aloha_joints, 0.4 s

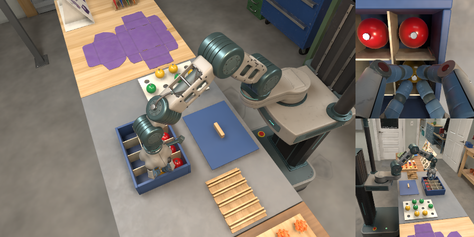R joints 0 -14 38 89 0 53 -35, 654 107 73, 0 0 -100, 65 76 0, 16, tips 0 -18 157, 17 0 158, 0 17 157, -18 0 157. Torso joints 581. Base. Camera 662 509 931, -14 -56 -82, -94 33 -7
[-0.002, -0.241, 0.662, 1.550, -0.003, 0.928, -0.616, 0.10, 0.000, -0.018, 0.157, 0.017, 0.000, 0.158, 0.000, 0.017, 0.157, -0.018, 0.000, 0.157, 0.581, 0.000, 0.000, 0.000]

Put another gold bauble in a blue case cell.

[0.047, -0.234, 0.530, 1.594, -0.004, 1.016, -0.672, 0.13, 0.000, -0.020, 0.157, 0.020, 0.000, 0.158, 0.000, 0.020, 0.157, -0.020, 0.000, 0.157, 0.581, 0.000, 0.000, 0.000]
